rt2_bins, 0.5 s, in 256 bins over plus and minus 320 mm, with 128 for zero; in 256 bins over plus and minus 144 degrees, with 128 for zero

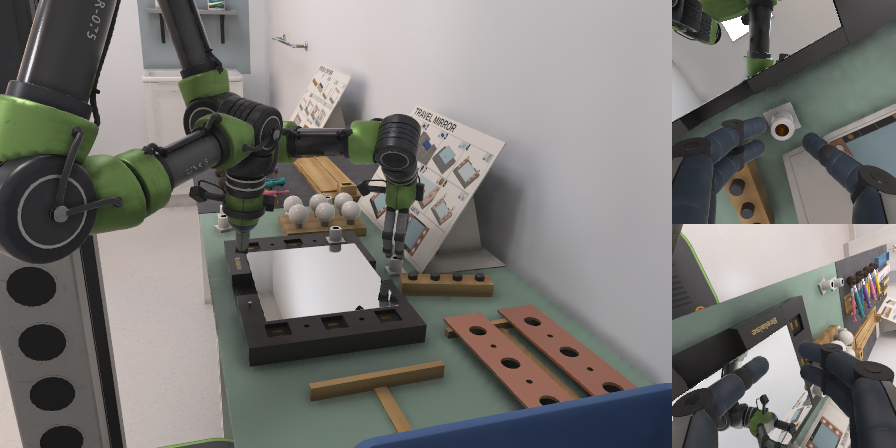R 197 3 131, 8 72 -69, 21 66 72, 27, tips 0 -23 145, 12 22 147, -12 22 146. L 497 26 59, 0 0 -100, 55 83 0, 33, tips 0 25 145, 12 -24 147, -12 -24 147. Base. Camera 92 -910 505, 26 89 -37, 96 -27 3

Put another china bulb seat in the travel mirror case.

0 128 128 128 128 128 128 200 128 128 128 128 128 128 128 128 128 128 128 120 128 128 128 188 128 128 128 128 128 128 128 128 128 128 128 128
